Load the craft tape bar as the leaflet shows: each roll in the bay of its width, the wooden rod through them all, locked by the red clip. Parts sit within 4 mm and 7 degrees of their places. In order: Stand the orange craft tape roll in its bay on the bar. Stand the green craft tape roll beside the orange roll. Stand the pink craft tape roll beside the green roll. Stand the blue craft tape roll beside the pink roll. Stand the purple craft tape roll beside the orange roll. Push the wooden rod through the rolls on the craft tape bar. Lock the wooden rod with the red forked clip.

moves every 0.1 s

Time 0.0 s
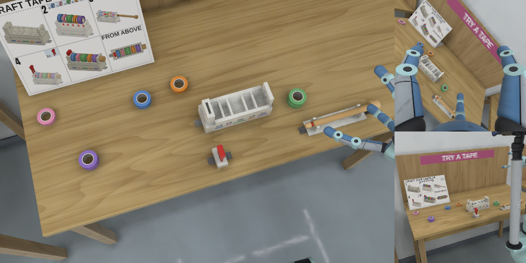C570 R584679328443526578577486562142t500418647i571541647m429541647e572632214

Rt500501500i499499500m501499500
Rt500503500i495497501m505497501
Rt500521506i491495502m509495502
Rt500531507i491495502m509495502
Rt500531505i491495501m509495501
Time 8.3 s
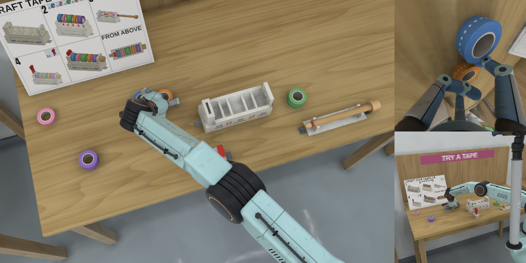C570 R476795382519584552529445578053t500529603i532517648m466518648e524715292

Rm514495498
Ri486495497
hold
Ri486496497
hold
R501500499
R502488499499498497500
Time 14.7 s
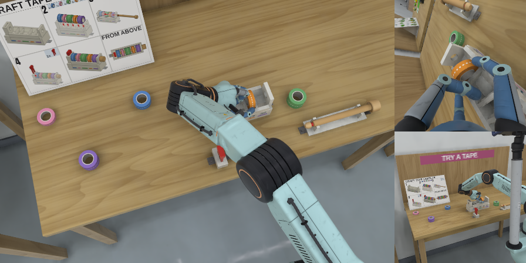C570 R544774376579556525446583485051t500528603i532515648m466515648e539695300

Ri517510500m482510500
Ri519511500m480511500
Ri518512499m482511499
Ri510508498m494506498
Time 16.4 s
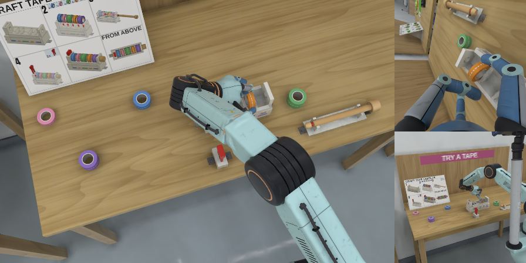C570 R545762376577557530441580499071t500529603i545526647m457526646e542684297

R506485497516506509500m496501501
R508485497515507509500m498500500
R508486498515507509500
R509486498515506509500
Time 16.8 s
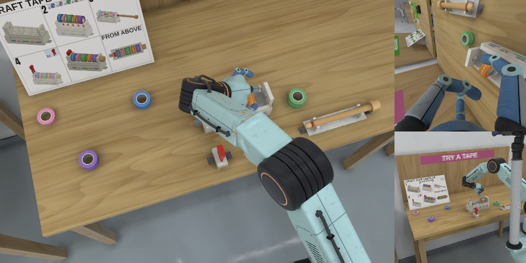C570 R548756375572559536431569523073t500528603i545526647m455526647e546673293

R509487497514506510500
R510488497513507510500
R510488498514507511500
R511489499513507511500
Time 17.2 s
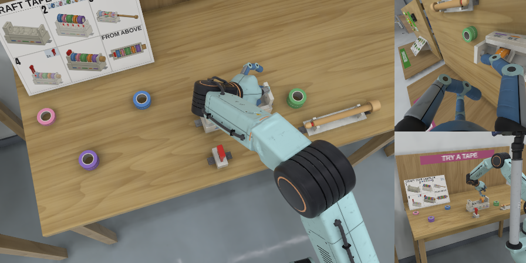C570 R553750374566562543425550543073t500528603i545526647m455526647e551664288

R513490498513507511500
R514492498513507511500
R515494498512507512500
R516496499512507512500
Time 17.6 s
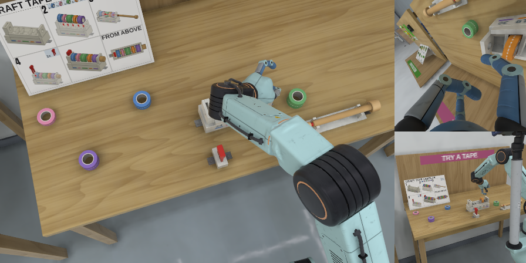C570 R559747373560564548424527559073t500529603i545526647m455526647e557656284

R516497499511508512500
R516499499511508512500
R517501500511508513500
R516503500510507513500
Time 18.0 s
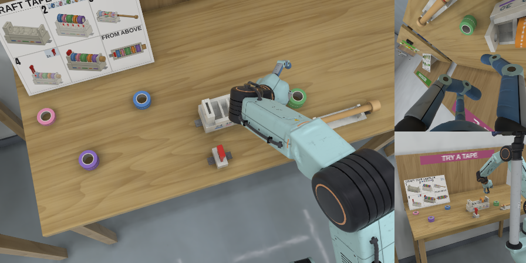C570 R566747373554566552429502571073t500528603i545526647m455526647e563651281

R516505500510508513500
R515508499510508514500
R514510499510508514500
R513511500509508514500
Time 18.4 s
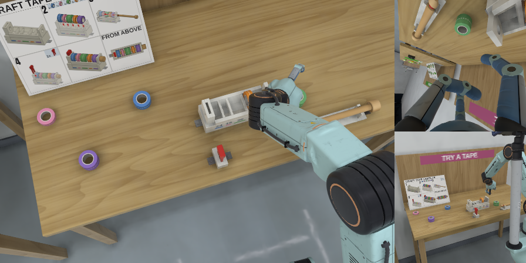C570 R572751373547568556440477577073t500529603i545526647m455526647e568649279

R512513500508509514500
R510514500508509514500
R509515500508509514500
R508516499507509514500
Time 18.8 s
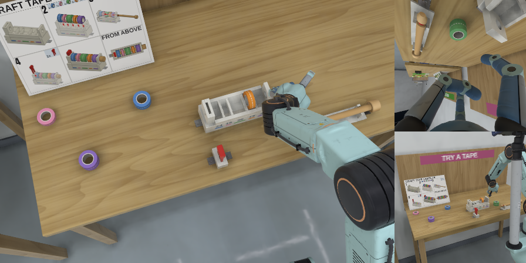C570 R576757373540570559458457580073t500528603i545526647m455526647e571649280

R507516500507509515500
R506516500507509515500
R505517500506509515500
R504517500505509515500
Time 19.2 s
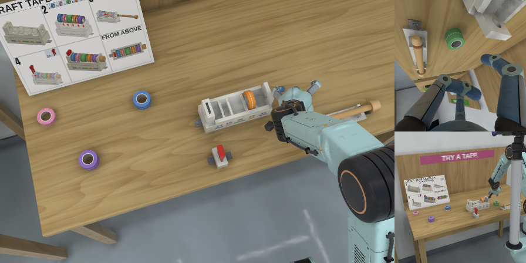C570 R579765373532572561481442579073t500529603i545526647m455526647e573650283

R505516501505510515500
R505516501505510515500
R505517501505510515500
R503516501504510515500
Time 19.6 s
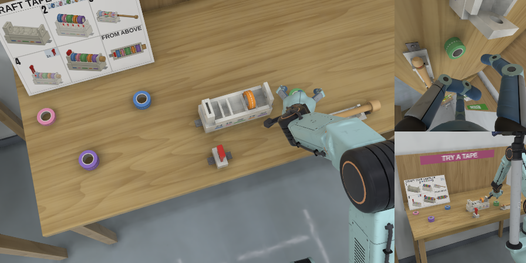C570 R580772374525574562507435575073t500528603i545526647m455526647e575653287

R503516502504510515500
R503520503503507511500
R503523504501504507500
R502515503
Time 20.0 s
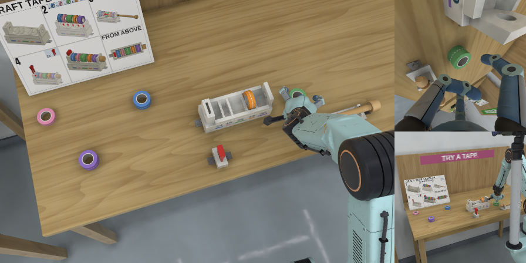C570 R582781375520576562523435572073t500528603i545526647m455526647e576657292

R500505501
hold
hold
R501507504
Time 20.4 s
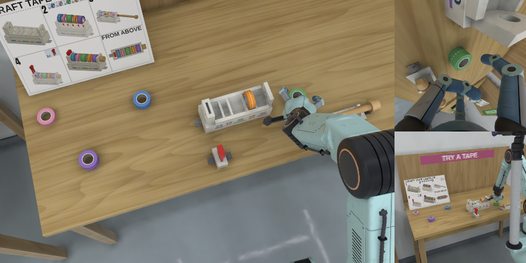C570 R581782375520575562523434572073t500529603i545526647m455526647e576658293

R503515508
R503520510500501500500
R503520509
R502518506
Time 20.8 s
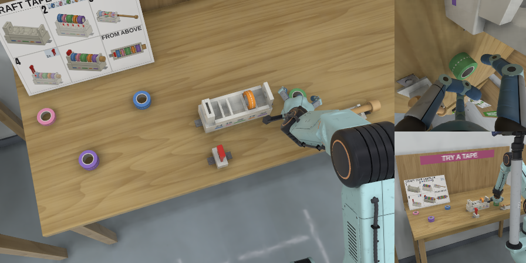C570 R583790379521576562524435572073t500528603i545526647m455526647e576665299

R501514503
R501508501
hold
hold
hold
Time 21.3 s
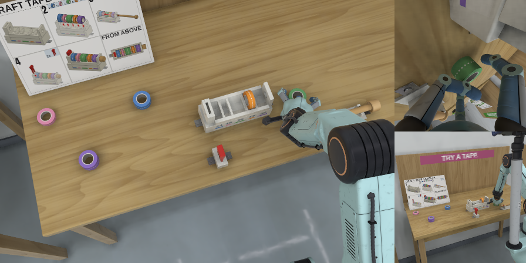C570 R583793380521576562524434572073t500529603i545526647m455526647e576668301

Ri491494500m510495500
Ri484491500m516491500
Ri484491500m515491500
Rm511494500
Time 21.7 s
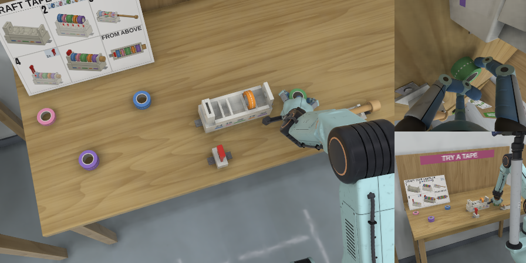C570 R583793380521575562524434572055t500528603i534519647m466519647e576668301

Ri490494499m509495499
Ri486493497m512494498
hold
Ri487495497
Rm512496498
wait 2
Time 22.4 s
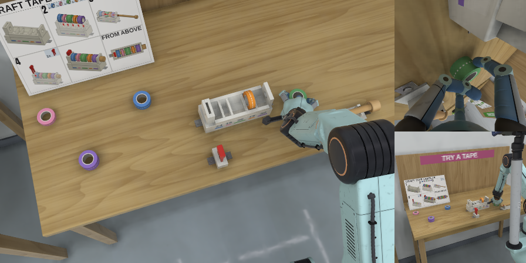C570 R583793380521575563524434571053t500528603i533517648m467517648e576668301

R499487499499498497500
R498473499498495494500
R497471499497493490500
R496476499496491487500
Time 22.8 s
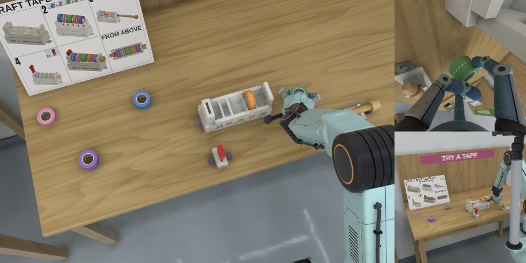C570 R582783379524575562510435575051t500528603i533515648m466515648e576662296

R495478499495490486500
R495478499495490485500
R495479499495490485500
R494478499494490486500
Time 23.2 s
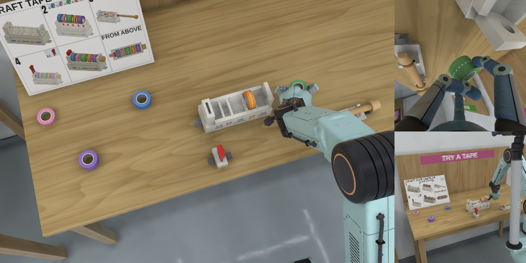C570 R580773379531574560485441580051t500529603i533515648m467515648e573657291

R494479499493490486500
R495478499493490486500
R495479499492490486500
R494478500492490486500
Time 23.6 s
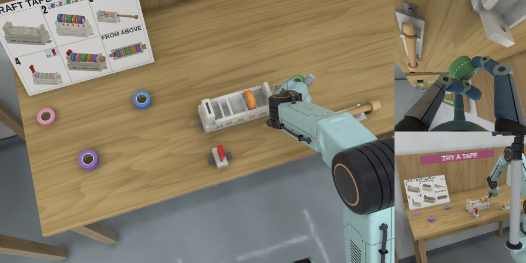C570 R578763378537573557462456581051t500528603i533515648m467515648e572653287

R493479500492490486500
R493479500492490486500
R492478499491490486500
R491479499491491487500
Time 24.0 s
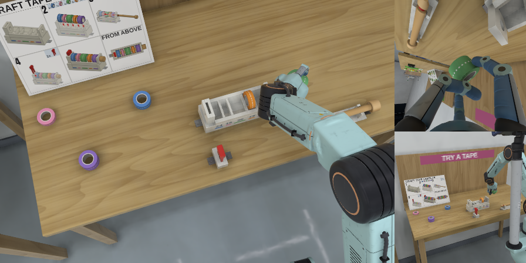C570 R575754378544572554443477579051t500529603i533515648m467515648e570651283

R489480499490491487500
R488480500490491487500
R487482499490491488500
R485483499489490488500
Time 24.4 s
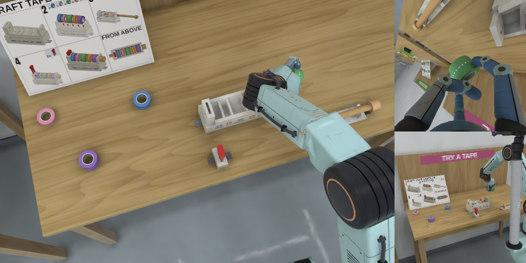C570 R570746377550571549430501571051t500528603i533515648m467515648e567650281

R484486498489491488500
R482488498489491488500
R480491498489491489500
R479494498488491489500
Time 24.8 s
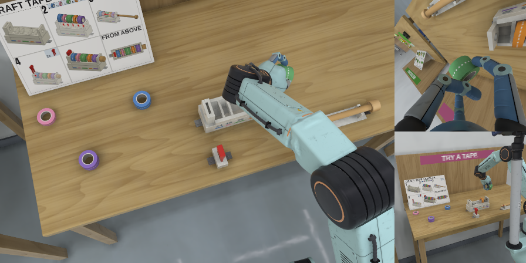C570 R561741376556570544423525559051t500529603i533515648m467515648e563652282

R478498498488492489500
R478500498488492489500
R479501498487491490500
R479503498487491490500
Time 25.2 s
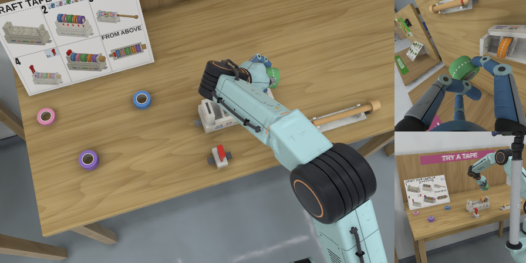C570 R552741375561569538422547541051t500528603i533515648m467515648e556658285

R479506499487492491500
R480508499487492491500
R481510499486491491500
R482511499486491492500
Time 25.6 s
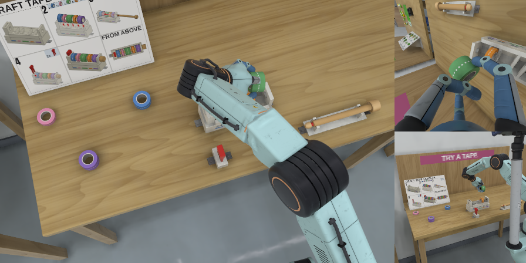C570 R543744374566568532425564519051t500528603i533515648m467515648e549666289

R484513500486492492500
R485515500485492492500
R485516500485492493500
R486517500486492494500
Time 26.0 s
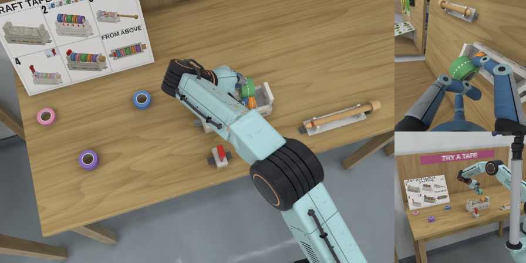C570 R537751374570567525432573495051t500529603i533515648m467515648e543677293

R489520501487493494500
R492520501490495495500
R495514500494497498500
hold
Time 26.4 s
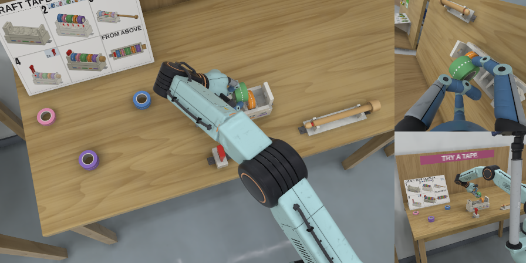C570 R534758374572566521437575481051t500528603i533515648m467515648e539687296

hold
hold
R500506500501500499500
R500513500
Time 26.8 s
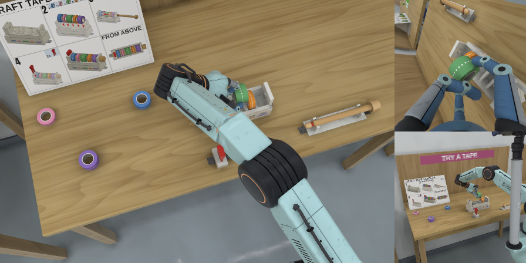C570 R534759374573565521437576482051t500529603i533515648m467515648e539687296

R500517499502500499500
R501517499
R500518499
R500518500
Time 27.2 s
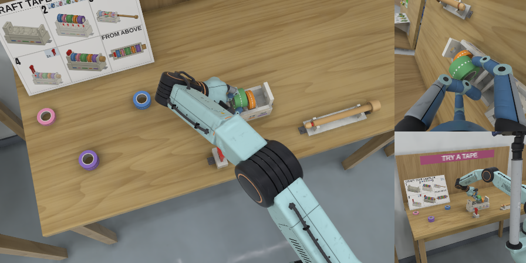C570 R534767374573565522438576483051t500528603i533515648m467515648e538690297

R500516500
R500514500
R500512500
R500509500
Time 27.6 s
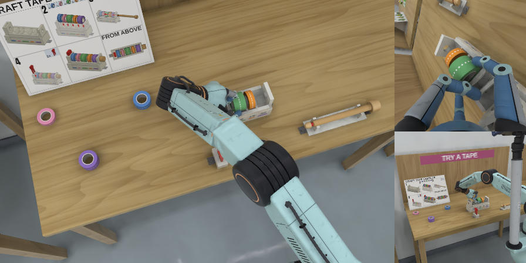C570 R534773374573565522438576483051t500529603i533515648m467515648e537694298

R500506500
hold
hold
hold
Ri516509500m483510500
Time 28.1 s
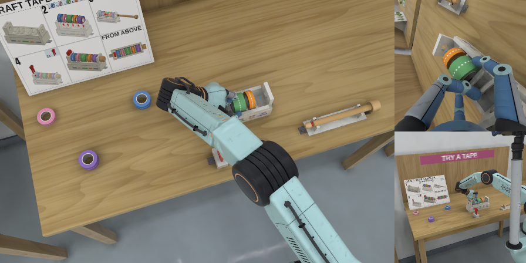C570 R534774374573565522438576483052t500529603i533515648m466515648e537695298

Ri518510500m481511500
Ri520512500m480512500
Ri518512499m482512498
Ri505505499m498503499
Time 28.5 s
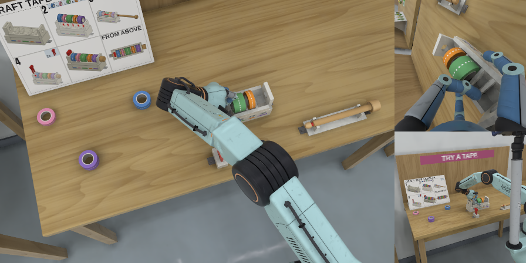C570 R534774374573565522438576483085t500528603i554528648m445528648e537695298

Ri496500499m506499499
Ri491498500m510497500
Ri493498500
Rt500500498m504499500
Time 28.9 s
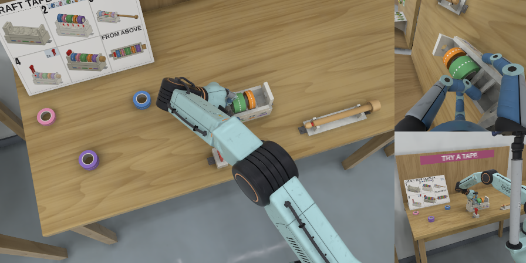C570 R534774374573565522438576483074t500528602i547526647m453526647e537695298

Rt500499497
Rm503500499
Rm504500499
R500498500m504500499
R500487500i498499499m505500498
R500475499t500500501m504501499
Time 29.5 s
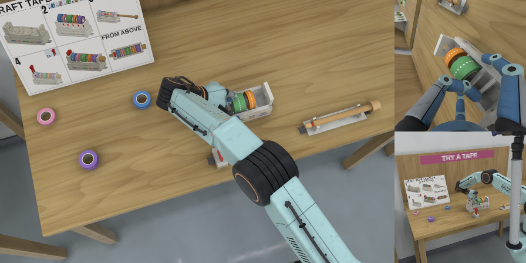C570 R534772374573565522438576483071t500527600i546526647m457526646e537694298

R500466499m499500500
R500463500t500501501i500501500m497500501
R500462501t500501501m496500501
R500465500t500501502
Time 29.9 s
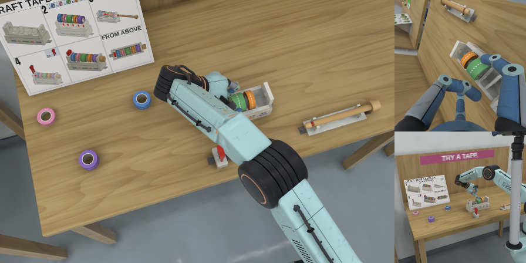C570 R534756374573565522437576483071t500528601i545526646m456526646e539685295

R500479500
R500493500t500500501
hold
hold
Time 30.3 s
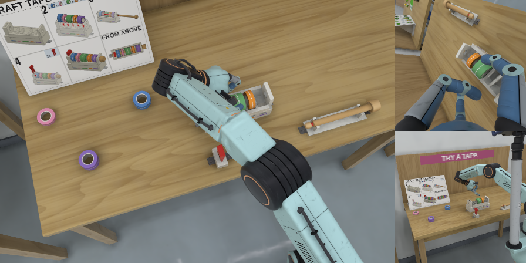C570 R534751374573565522438576483073t500529602i545526646m455526646e540683294

B503499500
B513497500
B527493500
B540489500
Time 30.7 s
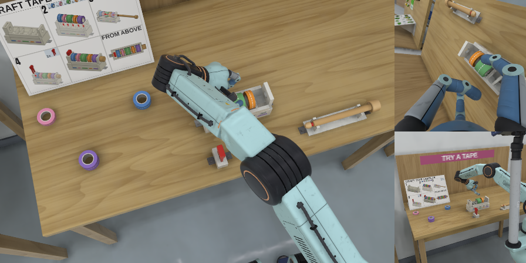C570 R534750378573565523438576483072t500528603i545526646m455526646e539683300

B550487500
B557485500
B558485500
B555485500
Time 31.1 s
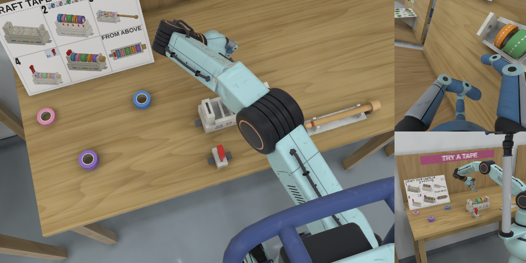C570 R533751404573565522438576483073t500529602i545526646m455526646e539683324

B550487500
B541489500
B530492500
B515496500
